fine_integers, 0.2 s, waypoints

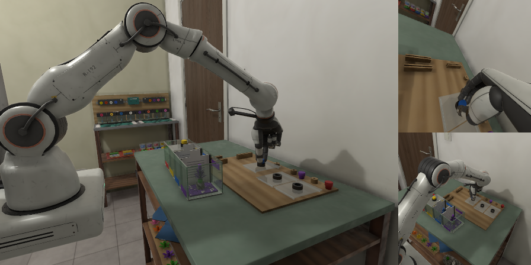R 781 87 69, 0 0 -100, 70 71 0, 12, tips 22 50 176, 34 82 178, 7 84 177, -14 61 79, -31 59 72. Base. Camera 229 -618 353, 37 91 -19, 92 -38 -4
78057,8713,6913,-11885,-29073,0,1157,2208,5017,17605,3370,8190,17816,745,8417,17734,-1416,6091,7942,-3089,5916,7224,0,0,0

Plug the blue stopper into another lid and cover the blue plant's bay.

76207,9472,9913,-12014,-29082,-43,56,2408,8017,16405,3090,6657,17179,745,6817,17034,-1476,6013,7946,-2999,5857,7380,-21,33,0
